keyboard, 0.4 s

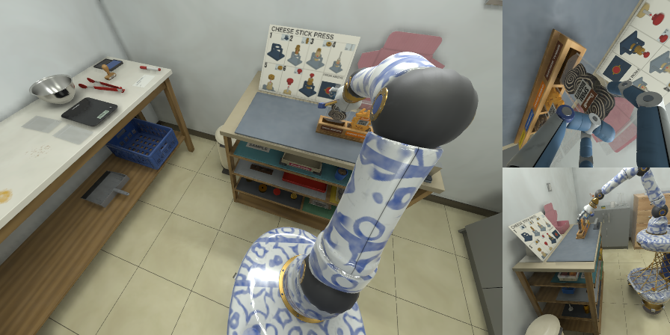R 352 475 632, 24 74 63, 25 -67 70, 62, tips 0 28 102, 39 22 147, -39 22 147. Base. Camera 1436, 0 82 58, 100 0 0

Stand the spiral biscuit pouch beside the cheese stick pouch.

> x2
